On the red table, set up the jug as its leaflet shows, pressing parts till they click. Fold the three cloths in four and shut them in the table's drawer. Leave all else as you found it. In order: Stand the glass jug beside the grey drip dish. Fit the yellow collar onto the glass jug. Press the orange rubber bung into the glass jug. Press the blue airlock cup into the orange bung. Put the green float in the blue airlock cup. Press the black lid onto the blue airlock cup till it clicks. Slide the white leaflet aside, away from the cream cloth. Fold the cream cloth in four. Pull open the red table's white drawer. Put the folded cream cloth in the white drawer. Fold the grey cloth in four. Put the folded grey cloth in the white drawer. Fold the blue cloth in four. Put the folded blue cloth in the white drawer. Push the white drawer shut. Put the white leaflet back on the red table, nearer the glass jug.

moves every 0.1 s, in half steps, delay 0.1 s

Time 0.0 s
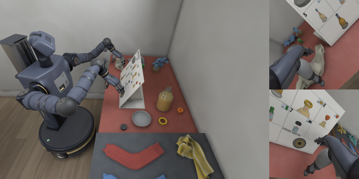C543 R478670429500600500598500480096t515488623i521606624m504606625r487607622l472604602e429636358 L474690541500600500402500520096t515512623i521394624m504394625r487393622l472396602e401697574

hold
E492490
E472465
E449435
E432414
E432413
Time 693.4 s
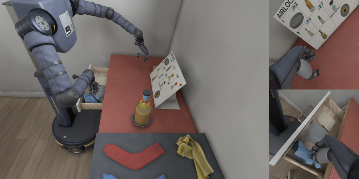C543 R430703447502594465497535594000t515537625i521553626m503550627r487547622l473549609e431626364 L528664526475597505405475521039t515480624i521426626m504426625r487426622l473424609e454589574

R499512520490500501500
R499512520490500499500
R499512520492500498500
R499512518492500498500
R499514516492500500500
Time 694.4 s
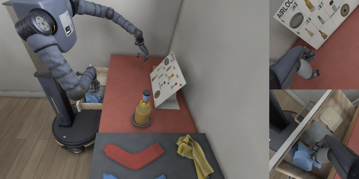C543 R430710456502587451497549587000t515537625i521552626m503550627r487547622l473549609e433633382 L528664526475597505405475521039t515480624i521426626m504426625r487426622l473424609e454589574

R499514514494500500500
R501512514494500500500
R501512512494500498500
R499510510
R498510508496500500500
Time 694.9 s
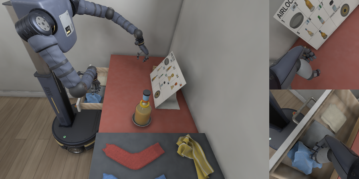C543 R430714459503584446497554584000t515537625i521553626m503550627r487547622l473549609e434636389 L528664526475597505405475521039t515480624i521426626m504426625r487426622l473424609e454589574

R498508508496500500500
R500506506
R500502502
hold
hold
R500502504498500500500
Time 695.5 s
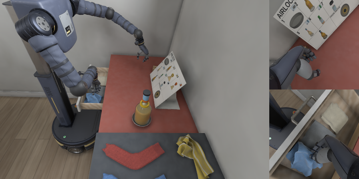C543 R430715461502583444497556583000t515537625i521552626m503550627r487547622l473549609e433637392 L528664526475597505405475521039t515480624i521426626m504426625r487426622l473424609e454589574

R498504508496498500500
R499506510494498500500
R499508510494500500500
R501508512494500500500
R501506514494500500500
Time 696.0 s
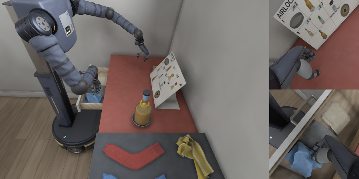C543 R430716462503581441497559581000t515537625i521552626m503550627r487547622l473549609e433637396 L528664526475597505405475521039t515480624i521426626m504426625r487426622l473424609e454589574

R501506514494500500500
R501506512494500500500
R501504512494500500500
R499504510494500500500
hold
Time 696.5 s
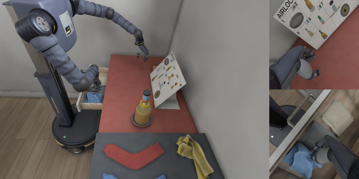C543 R430718466502577437496563577000t515537625i521553626m503550627r487547622l473549609e433638403 L528664526475597505405475521039t515480624i521426626m504426625r487426622l473424609e454589574

hold
R502500500
hold
Rt502519493i499491497l500501500
R500500502t501511496i500498499m501500498r500506501l498506501
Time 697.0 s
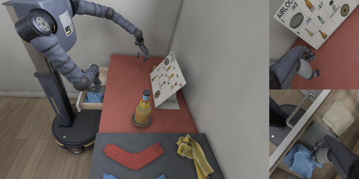C543 R430718466502576436496565576000t515537625i521552626m503550627r487547622l473549609e433638405 L528664526475597505405475521039t515480624i521426626m504426625r487426622l473424609e454589574

R498502504t500496499i500510500m501513500r499514501l498515501
R498502506t500486499i500518501m501520499r499521500l499520500
R498500506t500482500i500519500m501516499r500516500
R500498506t500487500i500511499m500511499r501509499
R500498506t500495500r501506499l501507499
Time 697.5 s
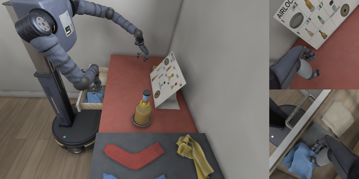C543 R430719468502576436496564576026t515527625i521569626m504568626r486567622l471568610e433639406 L528664526475597505405475521039t515480624i521426626m504426625r487426622l473424609e454589574

R500496508m500502500l501505500
R498496508
R499496510
R499494514
R499492516
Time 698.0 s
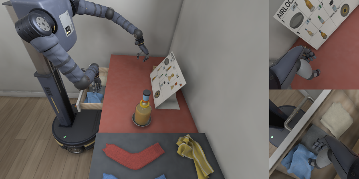C543 R429718470502576436496565576036t515521625i521572625m504572625r487572621l472575609e433639408 L528664526475597505405475521039t515480624i521426626m504426625r487426622l473424609e454589574

R499490518
R501484518504500500500
R501478516510500499500e512494493
R499474514512500499500
R499472512512500499500
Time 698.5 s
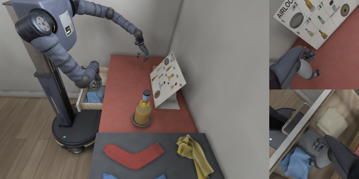C543 R429714475502579438496562578036t515521625i521572625m504572625r487573621l472575609e434638410 L528664526475597505405475521039t515480624i521426626m504426625r487426622l473424609e454589574

R498470508512500499500
R500468506512502499500
R500470502512502501500
R500474498510500501500
R500484498506500500500
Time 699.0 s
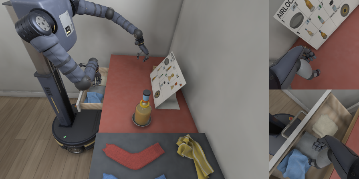C543 R429706477502585448497552585036t515521625i521572625m504572625r487573621l472575609e436637404 L528664526475597505405475521039t515480624i521426626m504426625r487426622l473424609e454589574

R500494500502500500500
hold
hold
R503492490502502500500
R507484478506506500500
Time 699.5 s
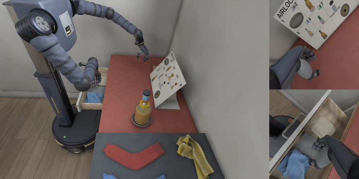C543 R429704477502587450497550587036t515521625i521572625m504572625r487573621l472575609e436637402 L528664526475597505405475521039t515480624i521426626m504426625r487426622l473424609e454589574

R508478469508508498500
R508476465510510497500
R510476463510510499500
R510476461510510499500
R512476457510510499500
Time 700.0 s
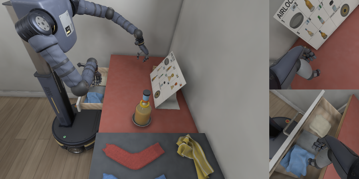C543 R431699469500590457504543590036t515521625i521572625m504572625r487573621l472575609e435635390 L528664526475597505405475521039t515480624i521426626m504426625r487426622l473424609e454589574

R511480453510510499500
R513484453512512497500
R513486451512512497500
R513488449512512499500
R513492451512512499500
